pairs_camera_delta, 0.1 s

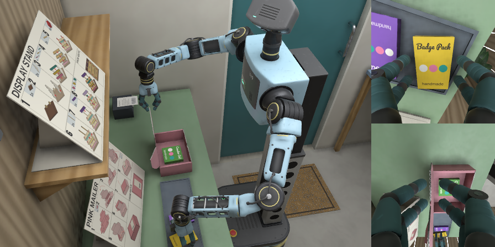R -167 -83 1527, 4 77 63, 98 -15 11, 18, tips 19 -17 131, 19 17 131, -19 17 131, -19 -17 131. L -10 448 1271, 3 70 71, 43 63 -64, 69, tips 18 43 131, 19 -42 131, -19 -42 131, -19 43 132. Base. Camera 2068, -2 -71 -70

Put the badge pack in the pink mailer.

R: position x=+0 y=+0 z=+0 grip=+1 thumb thumb_x=+0 thumb_y=+0 thumb_z=+0 index index_x=+0 index_y=+0 index_z=+0 middle middle_x=+0 middle_y=+0 middle_z=+0 ring ring_x=+0 ring_y=+0 ring_z=+0 | L: position x=+0 y=+10 z=+10 rotation rx=-0.1 ry=-0.1 rz=+0.1 grip=-8 thumb thumb_x=+0 thumb_y=-4 thumb_z=+0 index index_x=+0 index_y=+4 index_z=+0 middle middle_x=+0 middle_y=+4 middle_z=+0 ring ring_x=+0 ring_y=-4 ring_z=+0 | base forward=+0 left=+0 turn_left=+0.0
